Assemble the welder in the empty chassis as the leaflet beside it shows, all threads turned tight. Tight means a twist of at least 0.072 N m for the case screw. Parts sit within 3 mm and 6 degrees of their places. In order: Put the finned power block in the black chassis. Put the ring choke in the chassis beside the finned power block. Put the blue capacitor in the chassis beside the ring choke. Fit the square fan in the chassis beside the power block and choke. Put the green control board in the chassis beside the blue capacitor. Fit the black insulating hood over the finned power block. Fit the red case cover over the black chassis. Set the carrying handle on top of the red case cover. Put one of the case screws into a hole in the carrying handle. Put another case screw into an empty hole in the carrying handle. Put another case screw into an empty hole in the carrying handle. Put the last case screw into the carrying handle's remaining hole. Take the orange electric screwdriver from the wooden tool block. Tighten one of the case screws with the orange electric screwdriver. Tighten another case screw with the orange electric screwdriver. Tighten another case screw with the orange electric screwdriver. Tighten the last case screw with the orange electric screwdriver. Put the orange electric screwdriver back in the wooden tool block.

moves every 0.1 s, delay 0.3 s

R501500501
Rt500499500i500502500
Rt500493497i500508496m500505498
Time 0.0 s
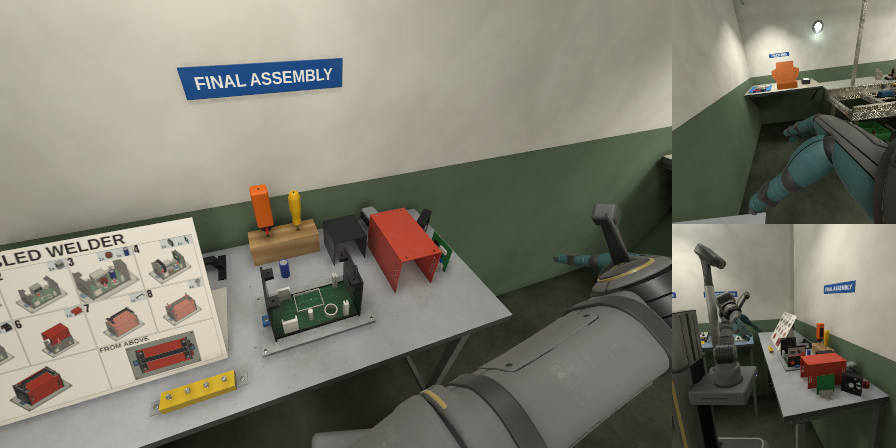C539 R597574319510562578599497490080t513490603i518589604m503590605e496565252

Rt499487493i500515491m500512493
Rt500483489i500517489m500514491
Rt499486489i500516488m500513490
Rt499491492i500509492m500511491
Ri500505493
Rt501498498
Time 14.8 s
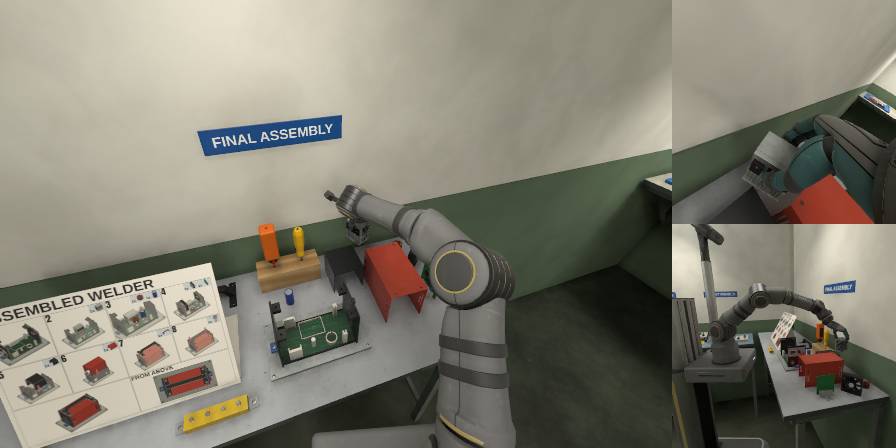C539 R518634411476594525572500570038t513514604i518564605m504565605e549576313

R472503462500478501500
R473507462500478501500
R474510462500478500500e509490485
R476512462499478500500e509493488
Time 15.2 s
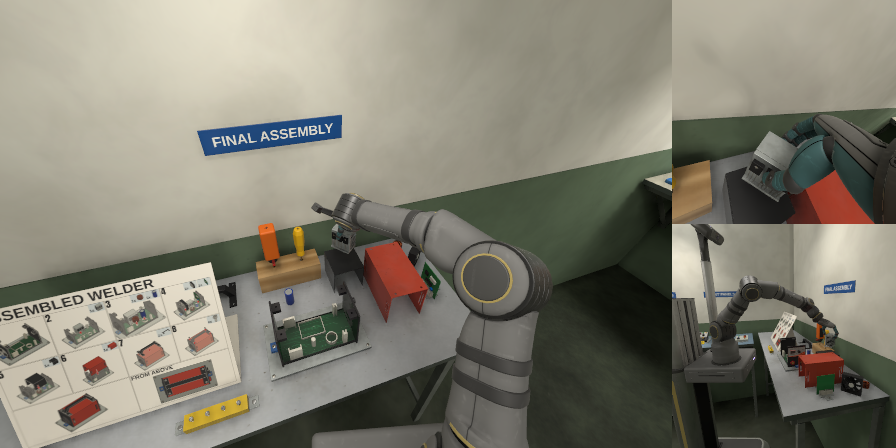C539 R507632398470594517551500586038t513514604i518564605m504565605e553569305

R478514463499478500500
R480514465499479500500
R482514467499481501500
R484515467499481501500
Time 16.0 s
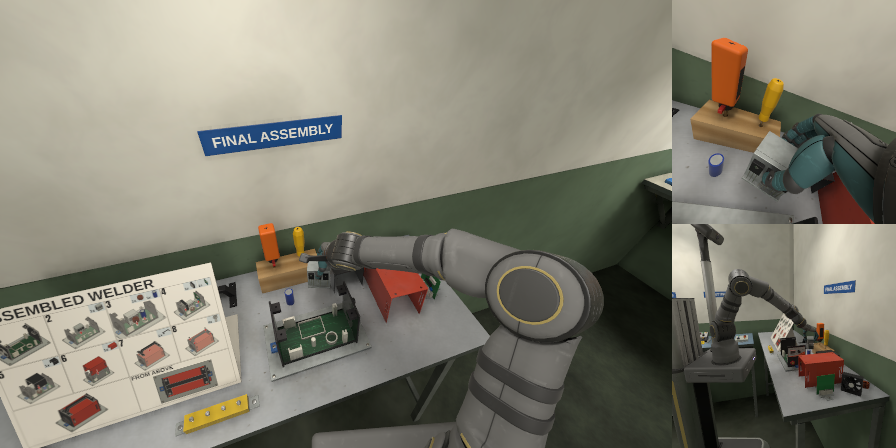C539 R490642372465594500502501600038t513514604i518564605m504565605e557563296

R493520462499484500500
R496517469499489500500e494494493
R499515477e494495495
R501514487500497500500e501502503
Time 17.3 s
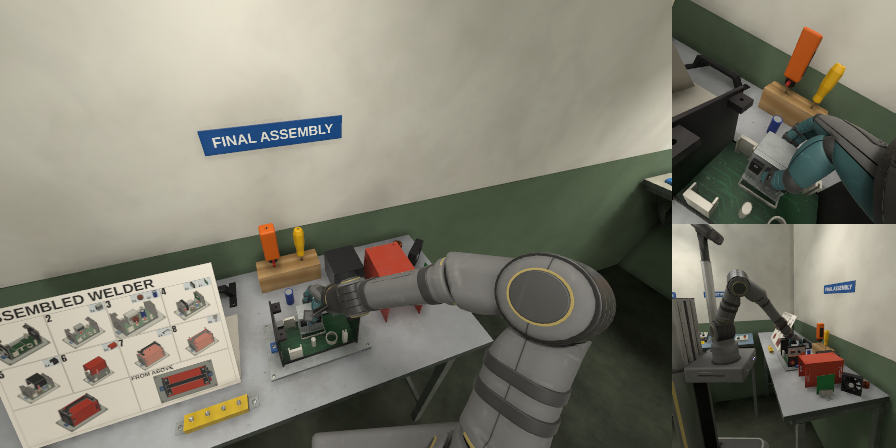C539 R485657350467594489470501595038t514514605i517564605m503565605e560563295

hold
R501500500
R502503500501498500500
R502505500
R502506501501498500500
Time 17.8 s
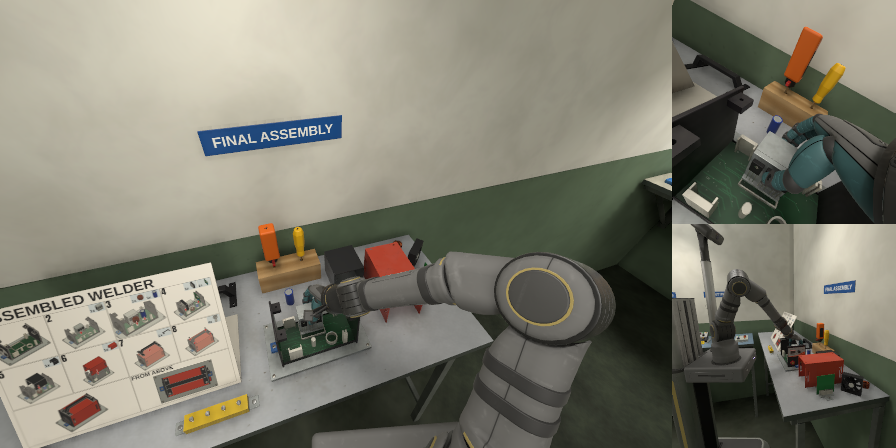C539 R485657350467594489470501595038t513514604i517564605m503565605e560564295

R501505501
R501505501500499500500
R501505500
R501506500
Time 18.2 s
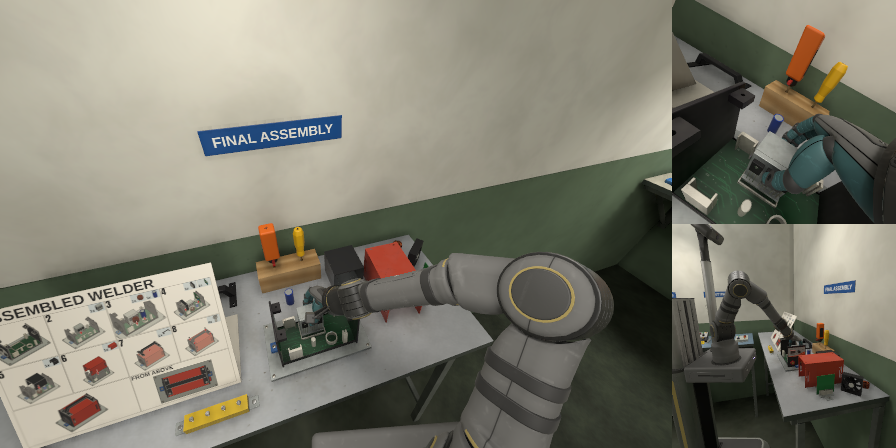C539 R486658350468594489468500595038t513514604i517564605m503565605e562566297

R501506500
R501506500
R500504500
R501503500
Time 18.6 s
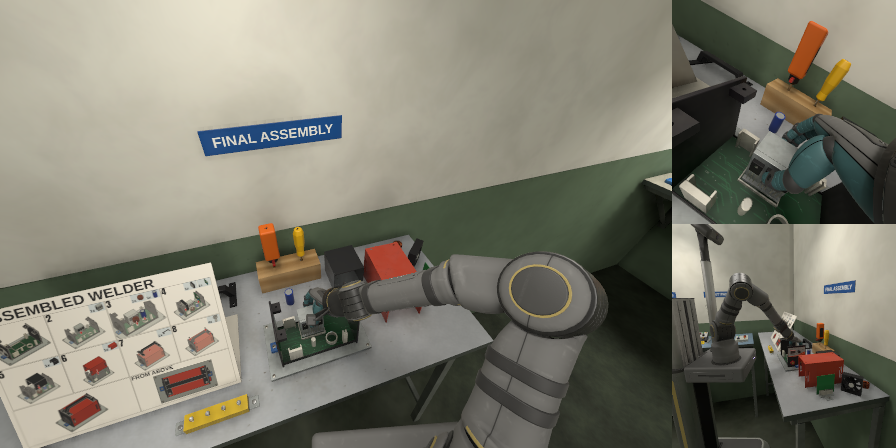C539 R486660351468594489467500594038t513514604i517564605m503565605e564568299

R501499500
hold
hold
hold
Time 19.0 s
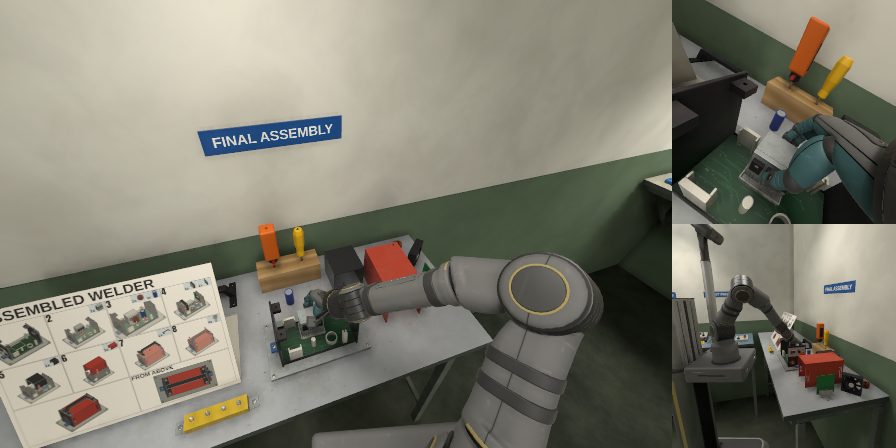C539 R486662351468594489467500594038t513514604i517564605m504565605e565570301

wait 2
Rt500517497i500489498m500494499
Rt500502500i500499500m500499500
Rt500499500i500501500m500501500
Rt500499500i500501500m500501500
Rt500499500i500502500m500502500
R500500500t500498500i500502500m500502500
Rt500492500i500507500m500507500
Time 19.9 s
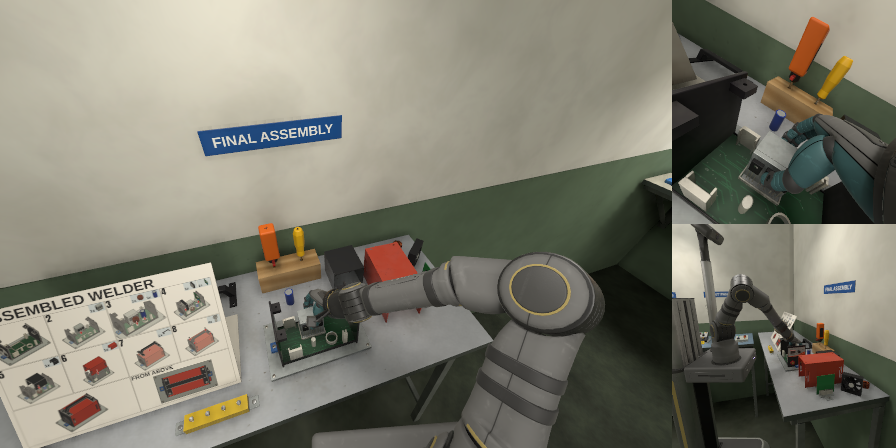C539 R486661351468594489467500594041t514512605i518566605m503566606e565570300

Rt499494500i500506500m500506500
Rt499497500i500503500m500503500
hold
Ri500499500
Rt500501500
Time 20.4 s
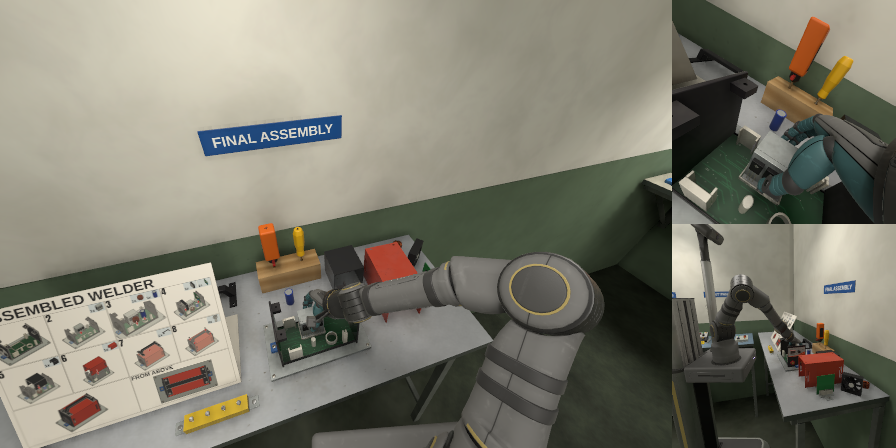C539 R486661350468594489467500594054t513506605i518573606m503573606e565570301

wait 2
R502493501
R503486501t500499500i500501500
R504480501500500499500
R503476501e469470469
R500473502e481479474
R497470502
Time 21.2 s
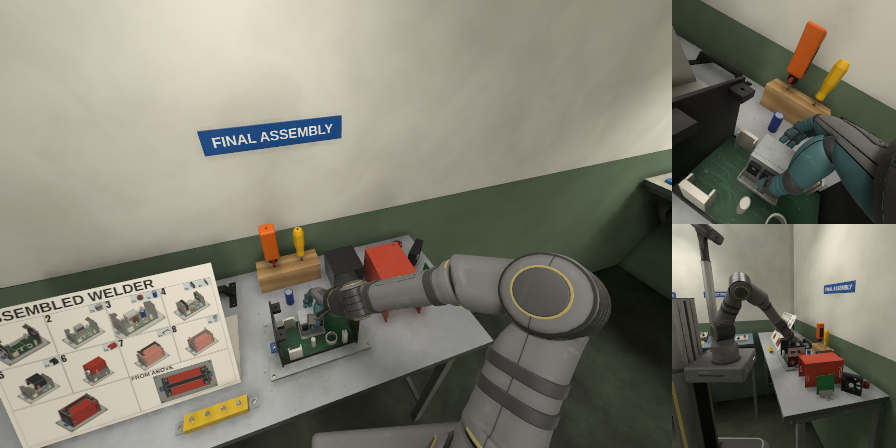C539 R486659351468594489467500594053t513506605i518572605m503572606e563567298

R498464501
R501457501
R503454501500500501500
R504457500
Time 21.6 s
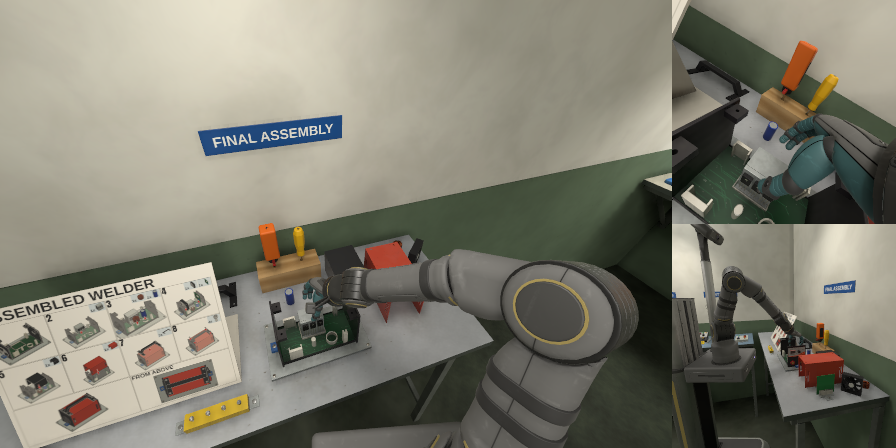C539 R486649351469594489467500595054t513506605i518573605m503572606e558559290

R504466500
R503475500
R502486500
hold
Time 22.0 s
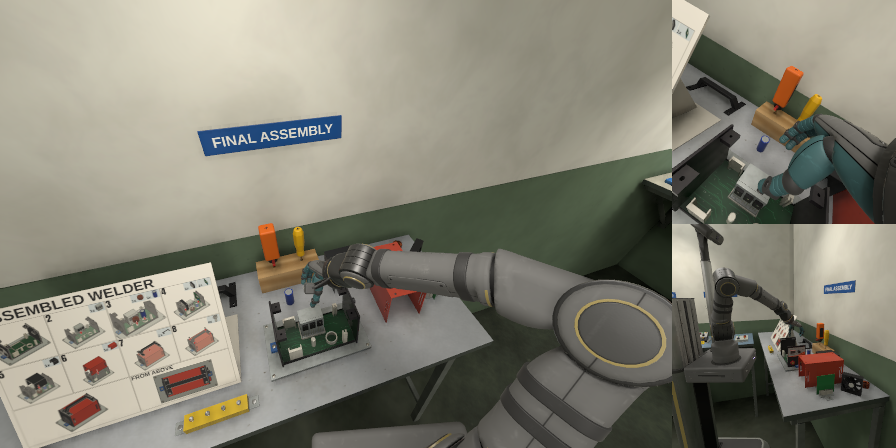C539 R487634351468594489468500595054t513506605i518573605m503572606e570564287

hold
hold
hold
hold
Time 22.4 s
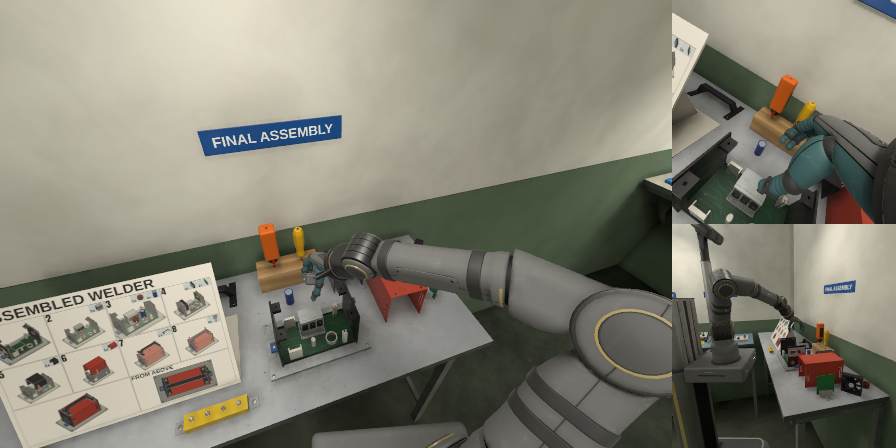C539 R487629351468594489467500595054t513506605i518573605m503572606e573565286

R500501501
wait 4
B500493504
B499481512
B499467521
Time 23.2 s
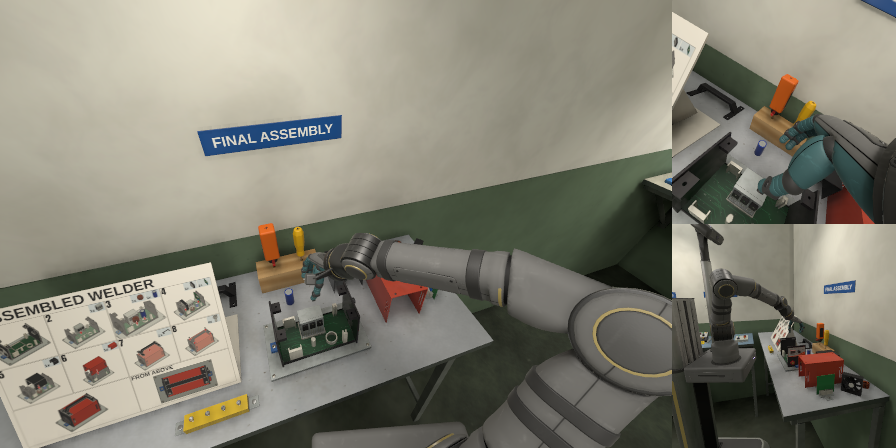C539 R487629351468594489467500595054t513506605i518573605m503572606e573565286

B499455528
B499445534
B499439538
B499436540
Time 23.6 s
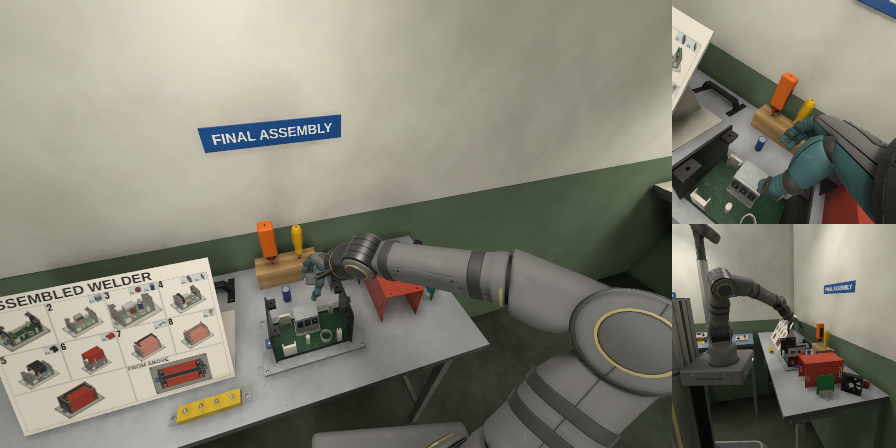C539 R485628346468594489466500594054t513506605i518573605m503572606e570564282

B499437539
B499441537
B500448533
B500457527
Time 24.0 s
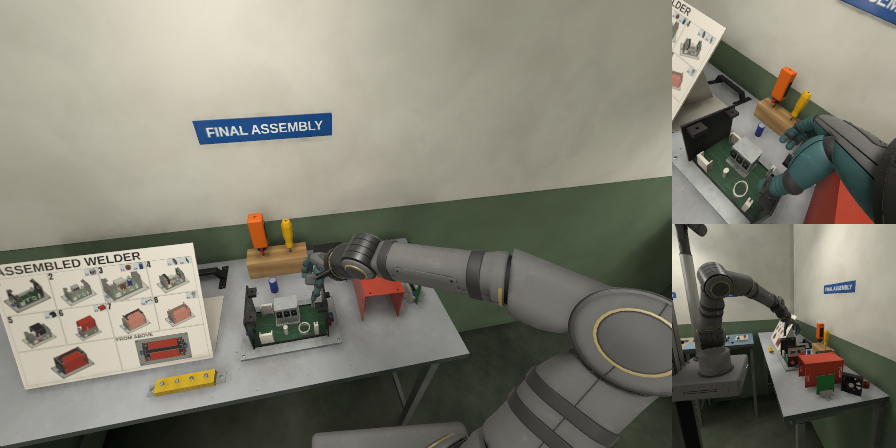C540 R485628349468594489466500594054t513506605i518573605m503572606e569564285

B499470519
B499484510
hold
hold
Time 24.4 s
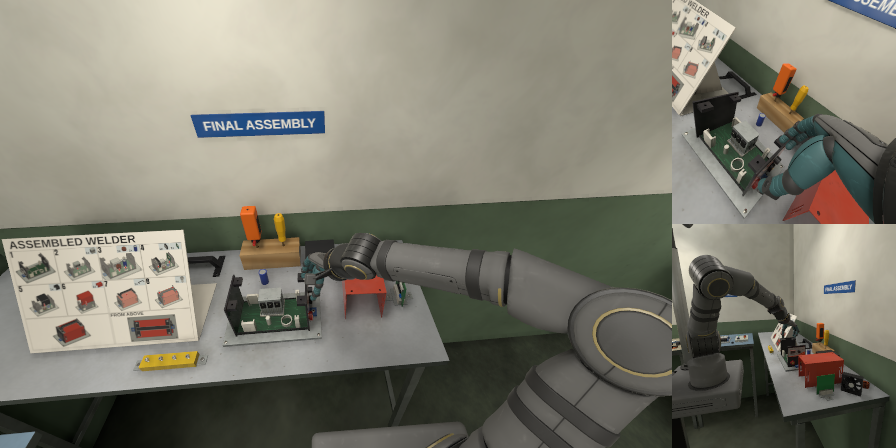C539 R484627352468594489467500594054t513506605i518573605m503572606e568563287

hold
hold
hold
R506502507
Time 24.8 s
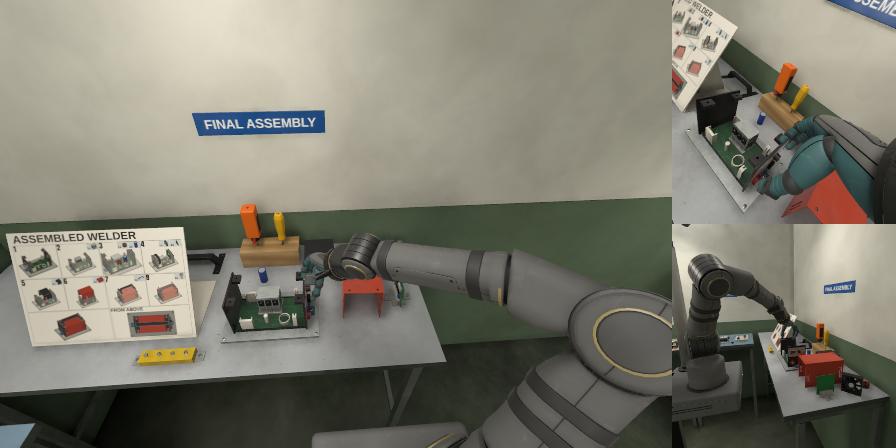C540 R485628350468594489468500595054t513506605i518573605m503572606e571563285

R512505515500501500500t500508500i500495500m500497500
R521508526500504500500t500501500i500498500m500498500
R529509535500508500500t500507500i500495500m500497500
R536510541500513501500t500498500i500501500m500500499
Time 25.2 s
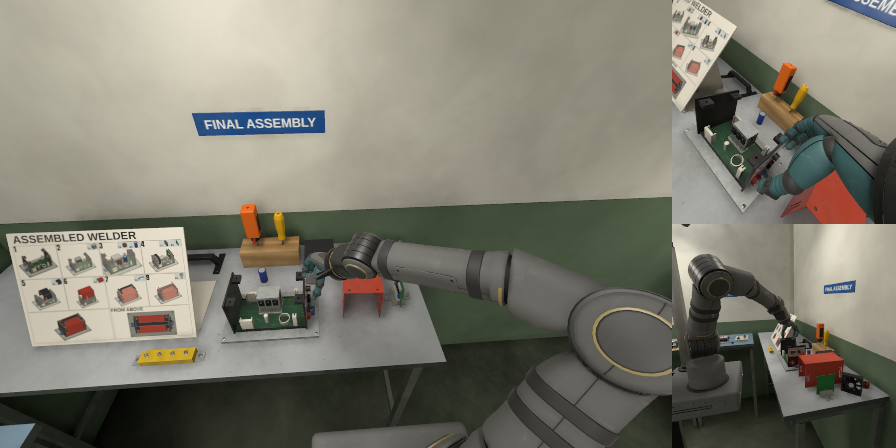C540 R486628351468594489468500595054t513506605i518573605m503572606e571564285

R541510545501518501500
R545510547501521501500m500501500e493497504
R547508548501522500500e491497507
R547508547501523501500e491499510
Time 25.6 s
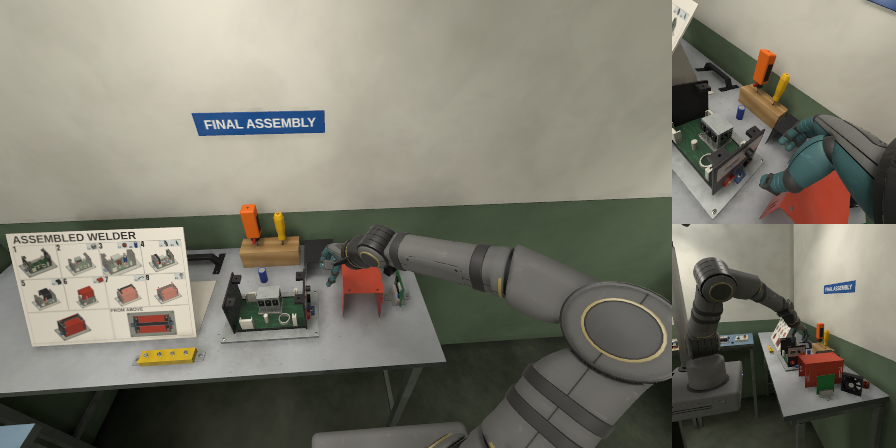C540 R497631364466594492478500598047t513510605i518569606m503570605e572566287

R547507547501523500500e489500512
R547508547501523500500e489503515
R546508547501523500500e490506518
R545511547502523500500e491510522
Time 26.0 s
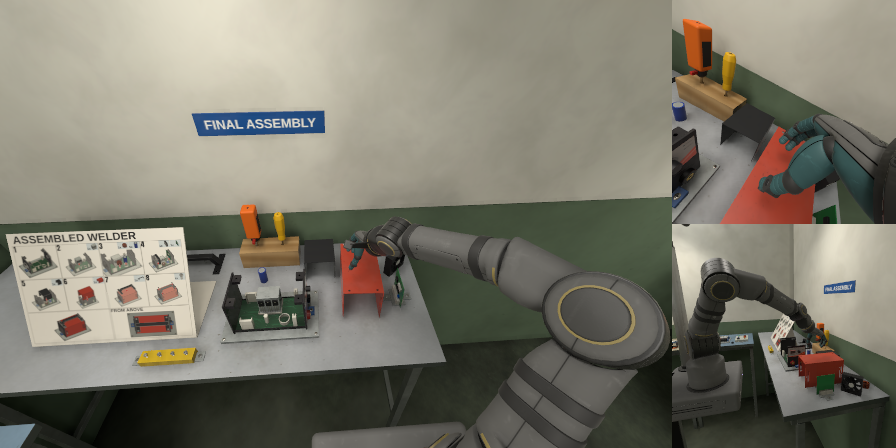C540 R513635380464593502505500600050t513508605i518571606m503571605e570566290

R544513547502523500500e491514525
R541519547502522500500
R537524547502522500500
R530532546501521500500
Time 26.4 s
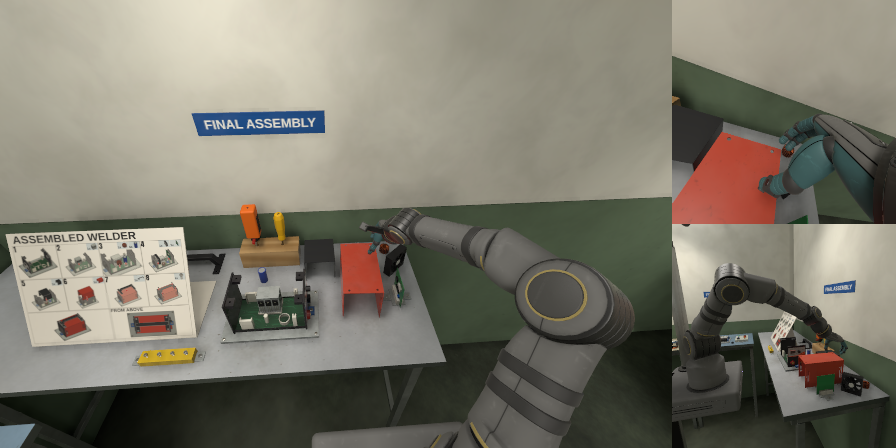C540 R529638397466593513532499595050t513508605i518571606m503571605e567568296

R523539544501520500500
R515542538501516500500
R508541531501511500500
R503534522
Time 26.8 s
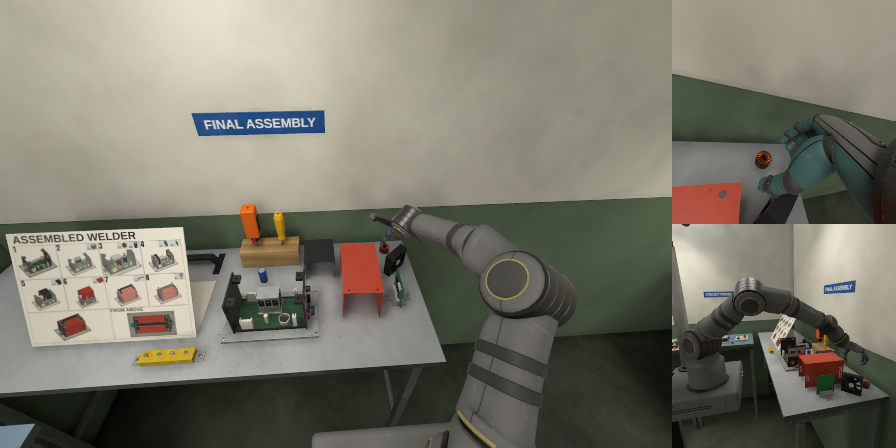C540 R542647414470593522555498583050t513508605i518571606m503571605e564576307

R500526514
R499515507501501499500
hold
hold
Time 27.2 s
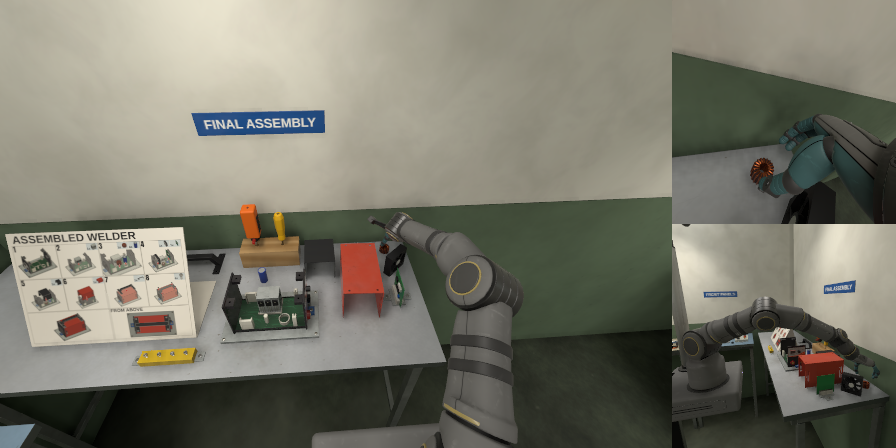C540 R545660423473593526565498576050t513508605i518571606m503571605e558590318

hold
hold
hold
hold
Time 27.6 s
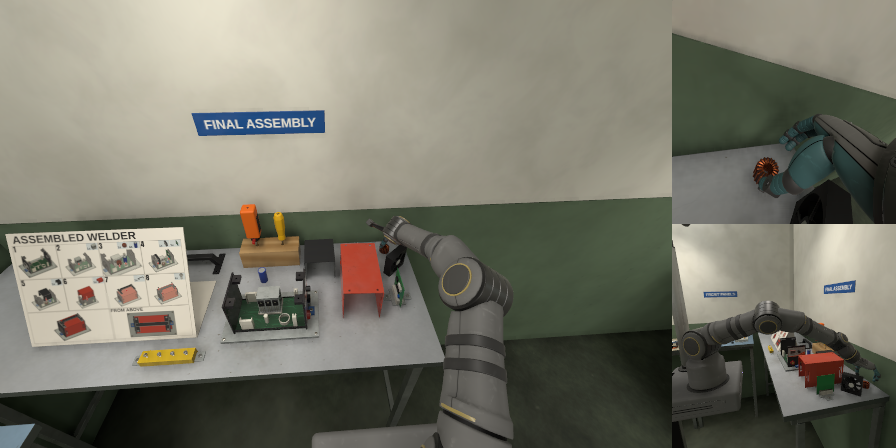C540 R545664425474593527566497575050t513508605i518571606m503571605e557593320

hold
hold
R500499499
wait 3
R500505500e503505501
R500510501
R499516501500500501500
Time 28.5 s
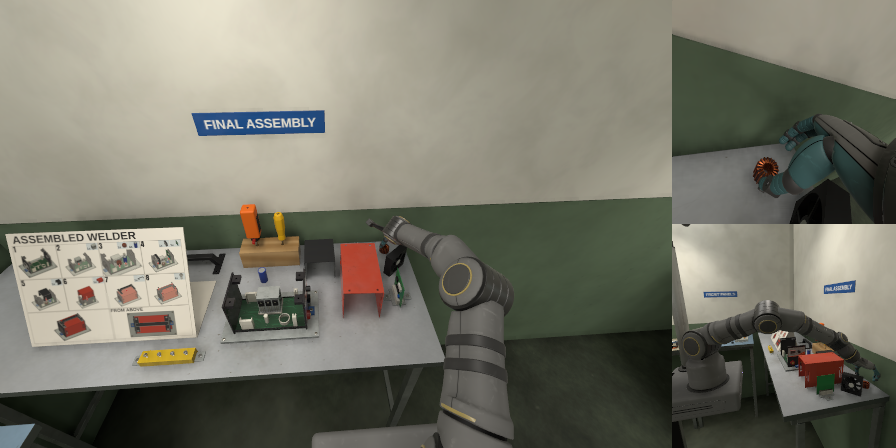C540 R545663425474593527566497575050t513508605i518571606m503571605e557592320

R499519502
R498518502
R499515502
hold
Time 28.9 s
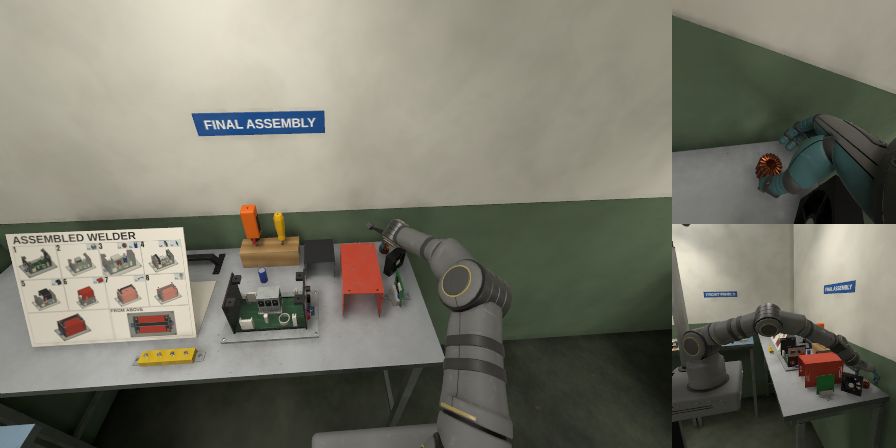C540 R545667425474593527566497575050t513508605i518571606m503571605e557595320

R500503500
hold
hold
hold
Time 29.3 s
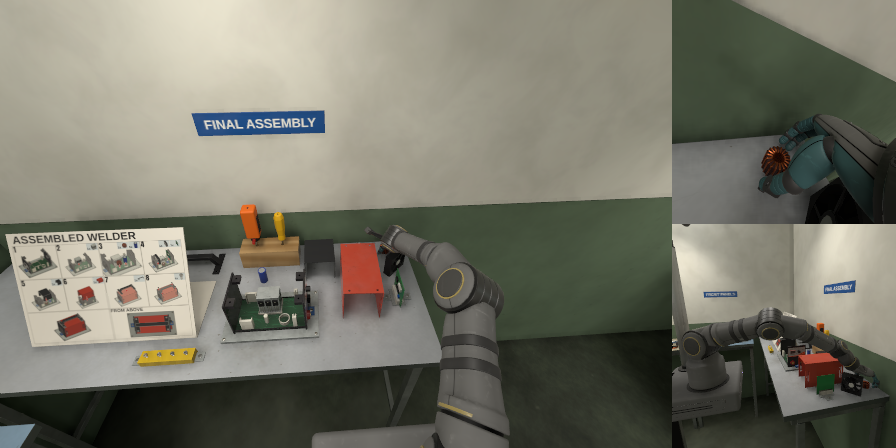C540 R544672426473593527566497575050t513508605i518571606m503571605e556598322

Rt500502500i500498500m500497500
Rt500504500i500495500m500495500
Rm500495500
Rt500504500i500495500m500495500
Rt500504500i500495500m500495500
Rt500504500i500494500m500495500
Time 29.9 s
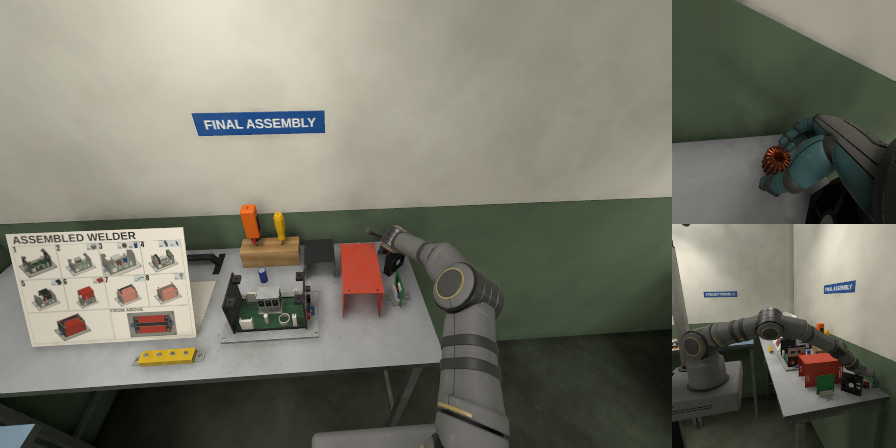C540 R544672426473593527566497575045t513510605i518568606m503567605e556598322

Rt500504500i500494500m500495500
Rt500505500i500494500m500495500
Rt500505500i500500499m500495500
Rt500500499i500501500m500497500
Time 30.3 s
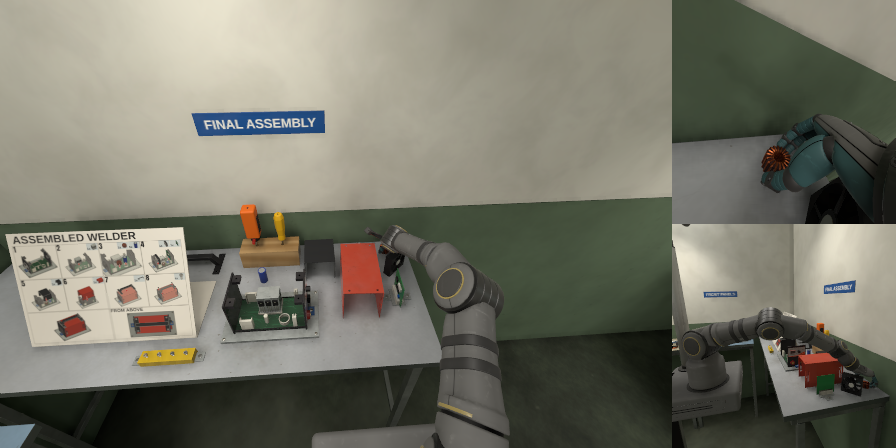C540 R544672426473593527566497575034t513514605i518562606m503561605e556598322

Rt500507499i500494499m500498499
R500500500t501513497i500490498m500496498
hold
Rt501513497
Rt501513497i499491498m500496499
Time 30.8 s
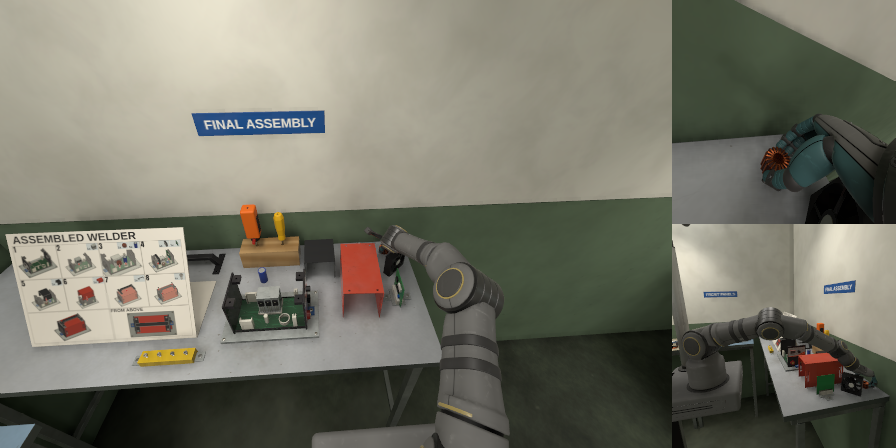C540 R544672426473593527566497575030t513516605i518560605m503558606e556598322

hold
R500499500t501514497
R500494500
R500489500i500490498
R501486500m500495498
R501486500t501515497
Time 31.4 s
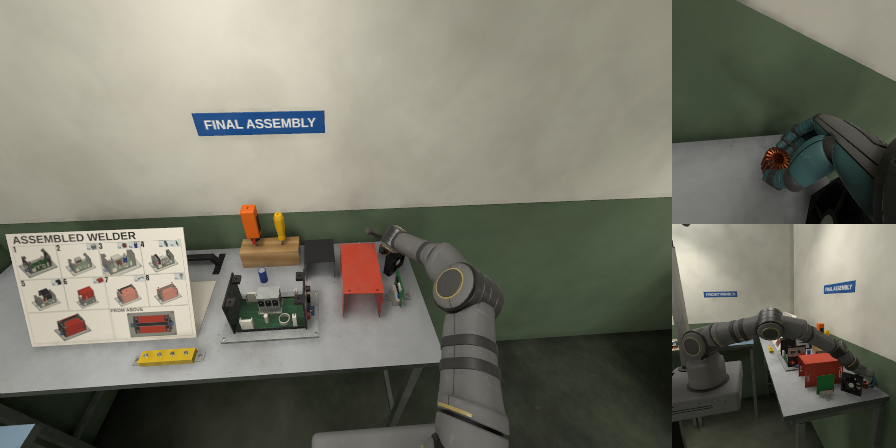C540 R544672426473593527566497575028t513517604i518558605m503558605e556598322

R501490500t501516496i499489497
Rt501518496i499488497
hold
Rt502517496
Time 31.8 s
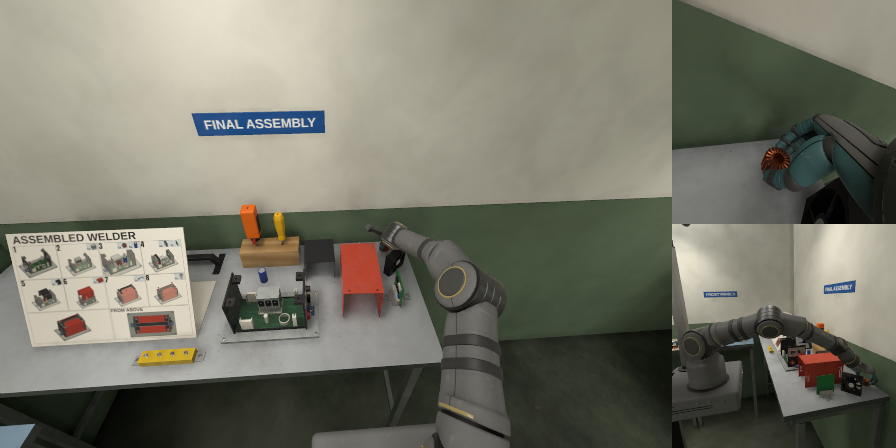C540 R544668426473593527566497575028t513517604i518558606m503558605e556596321

hold
hold
hold
R497492499
R493484499
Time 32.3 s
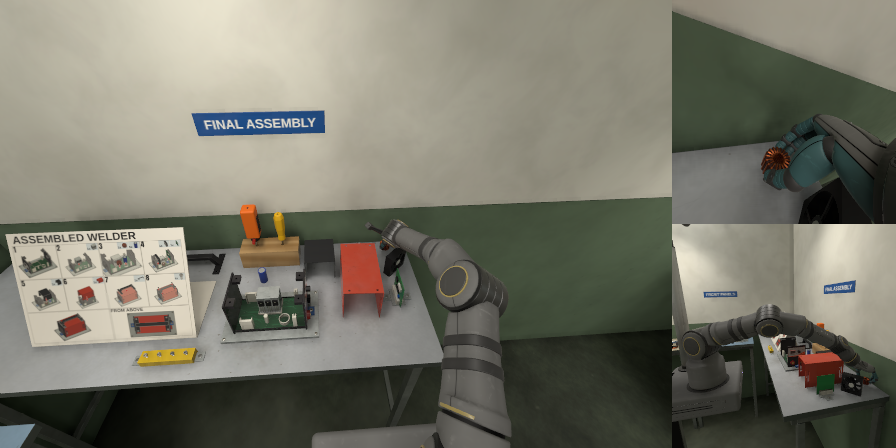C540 R544667426473593527566497575028t512517604i518558606m503558605e557596321

R484473497
R475466493
R465459488
R457457483e488471489
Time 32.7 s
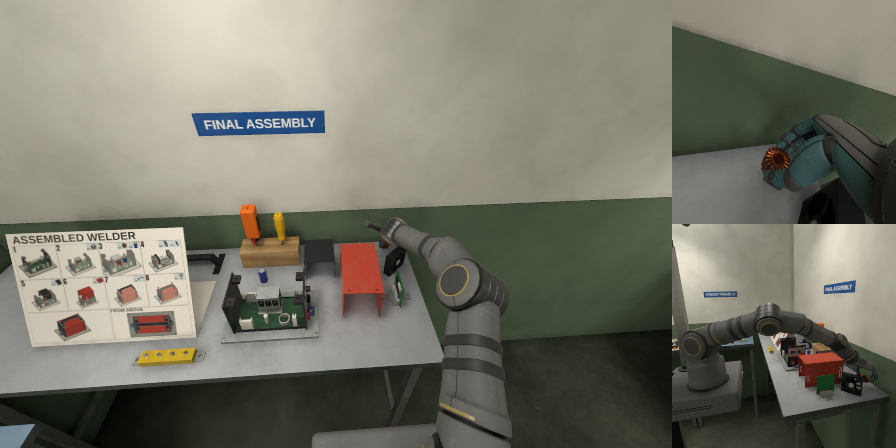C540 R543664426473593527566497575028t512517604i518558606m503558605e556594320

R452457478500501500500e486470487
R451461474500502500500e484471486
R451466470500504500500e482472486
R452471467499505500500
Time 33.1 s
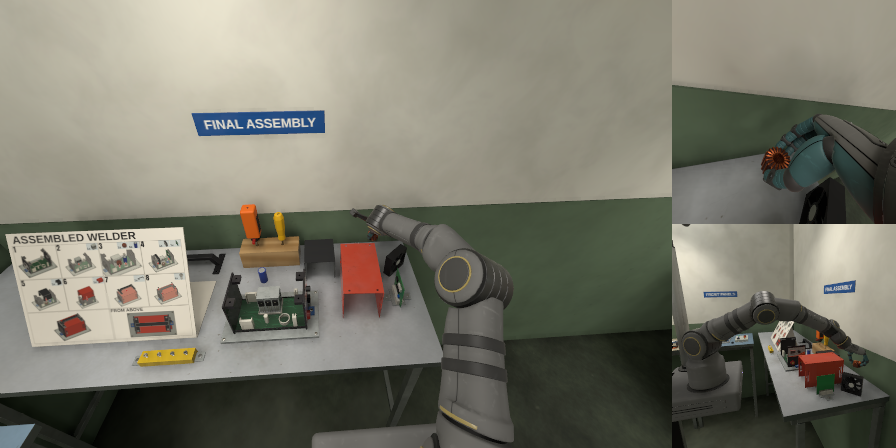C540 R530650421473592527566497575028t512517604i518558606m503558605e553585317

R452475464499505500500
R451478462499505500500
R450482458500505501500
R450486456500505501500
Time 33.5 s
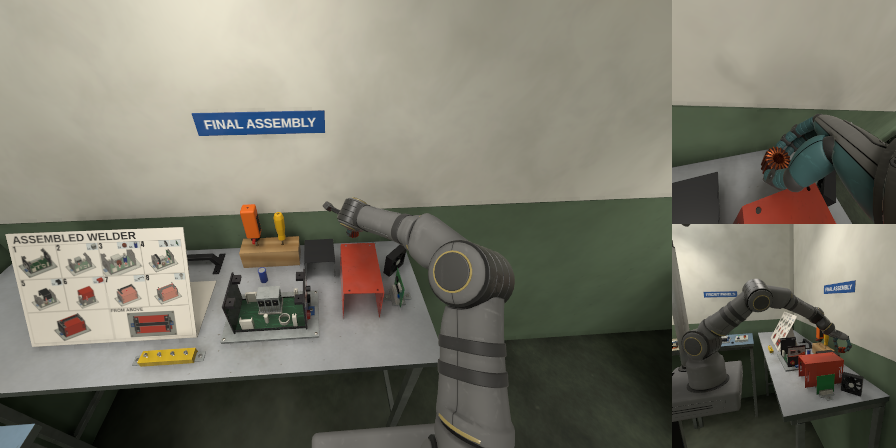C540 R513639411475592528569497572028t512517604i518558606m503558605e547575313

R450490454500505500500
R451494453499505500500e479493491
R452499453499505500500e479496494
R453503452500505500500e478499496
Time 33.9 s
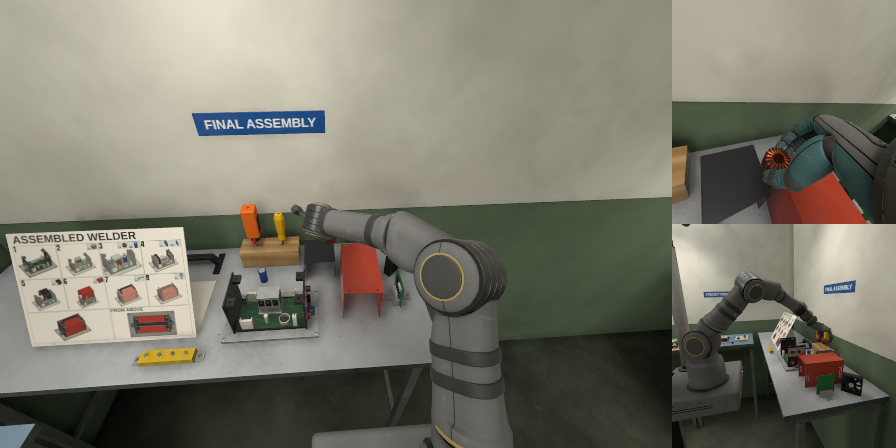C540 R495633397476592530574497568028t512517604i518558606m503558605e539568307

R453507452500506501500
R454512451500506500500
R456518452500505501500
R458524454500504500500
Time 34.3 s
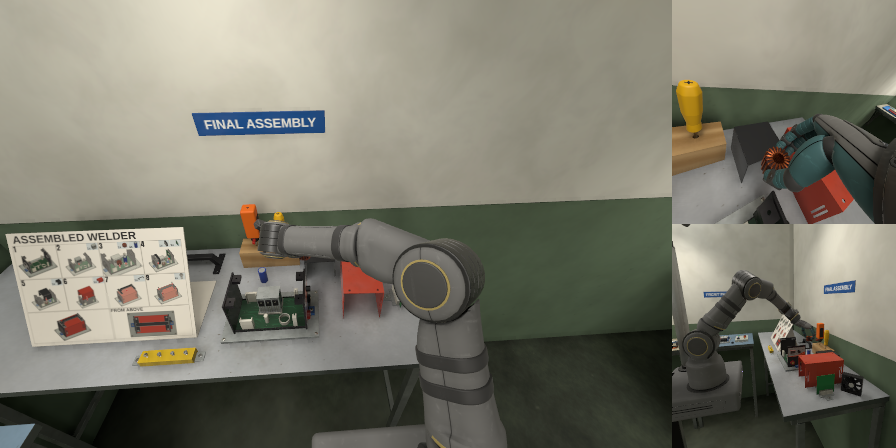C540 R478632380478592532578497563028t512517604i518558606m503558605e531566304

R463532460
R469538466499502500500
R478539476e478521509
R487537485e483520509
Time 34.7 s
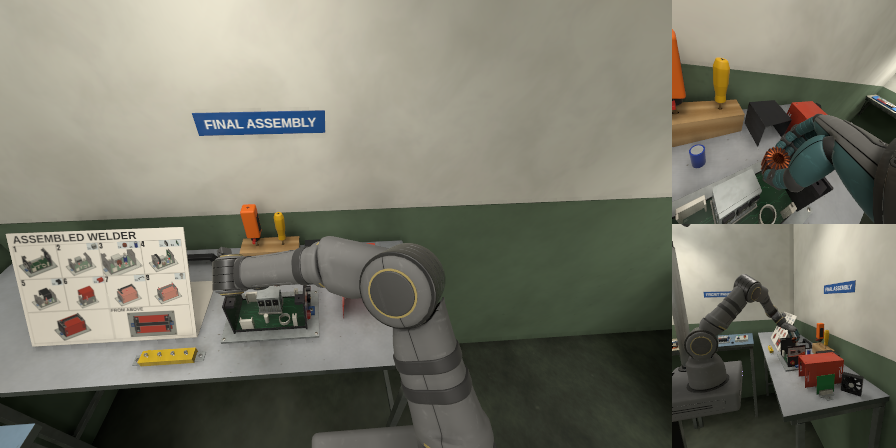C540 R462639363479592533582497558028t512517604i518558606m503558605e521568304

R494531492e489517508
R498525497
R500515499
hold
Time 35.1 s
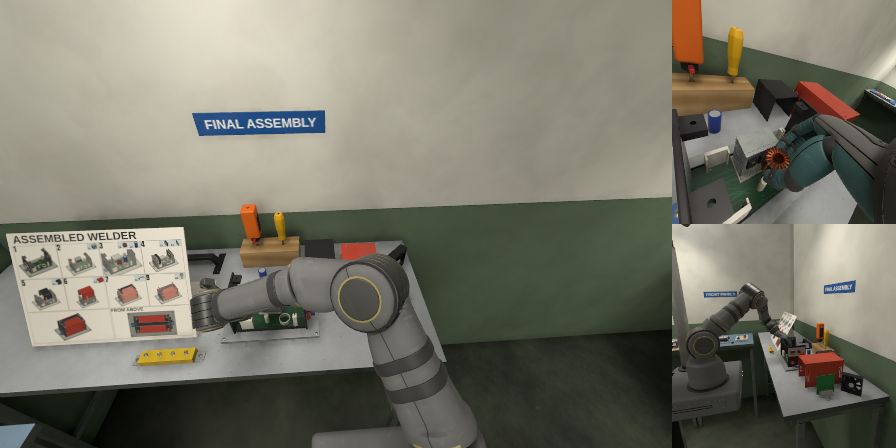C540 R454653355480592533582497557028t512517604i518558606m503558605e512575307

hold
hold
hold
hold
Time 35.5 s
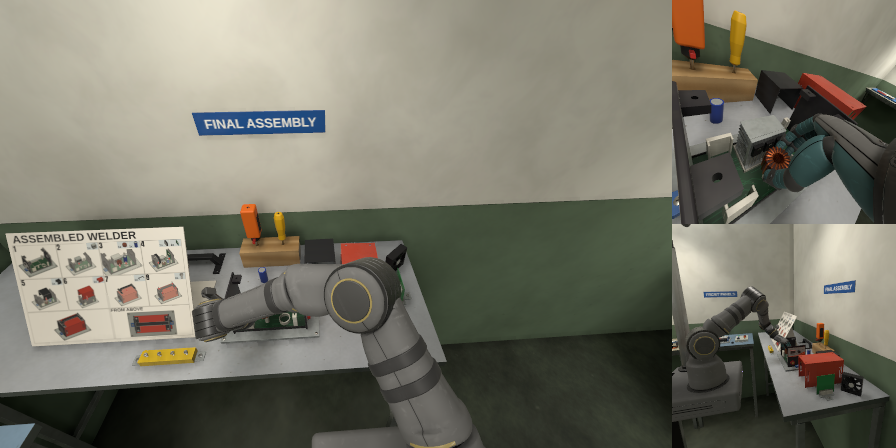C540 R453658354480592533582498557028t512517604i518558606m503558605e510578308

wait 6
R502499501
hold
hold
hold
R501500500
R501502500
R502504501501500501500
R502505501
R502505501
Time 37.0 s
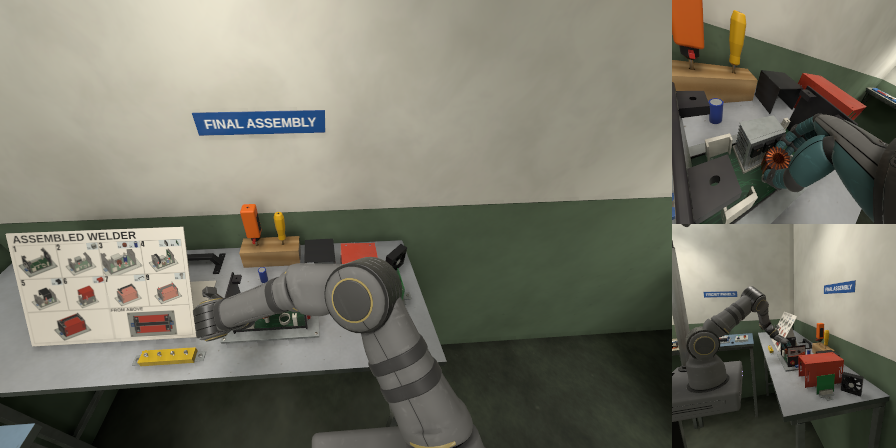C540 R454658355480592533582498557028t512517604i518558606m503558605e510578308

R501506501
R501506501
R501506500t503517496i499487496m501495499
R501505500
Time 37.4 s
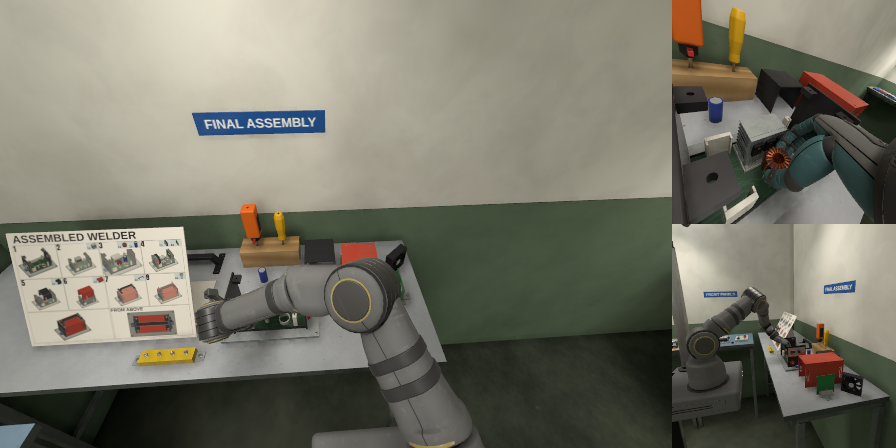C540 R454660355479592534582498557028t512517604i518558606m503558605e510579309

R501506500
R501506500
R501506500
R501506500
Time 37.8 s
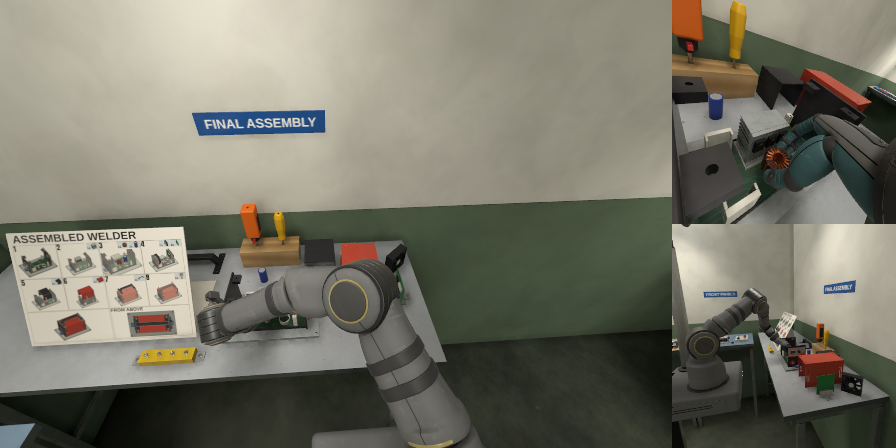C540 R454662355479592534582498557028t513517604i517558605m503557605e509580309

R501506500
R501506500
R501505500
R501506501
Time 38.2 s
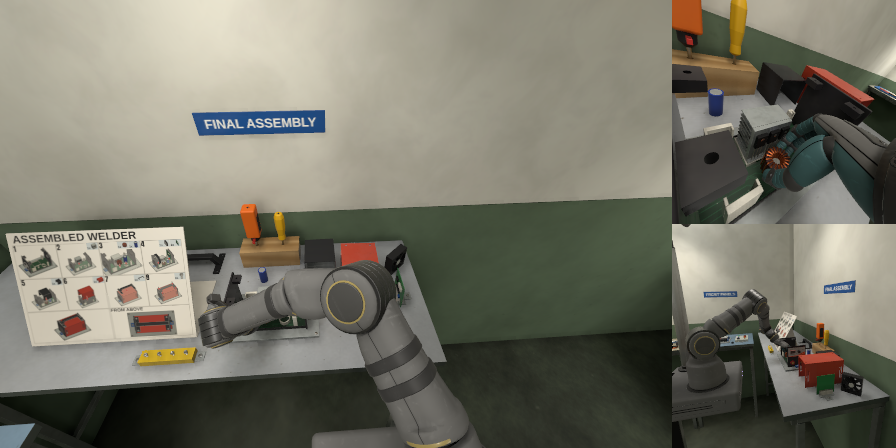C540 R454665355479592534582498557028t514517604i517558605m504557605e508581310

R501506501
R501506500t501517496
R501503500
hold
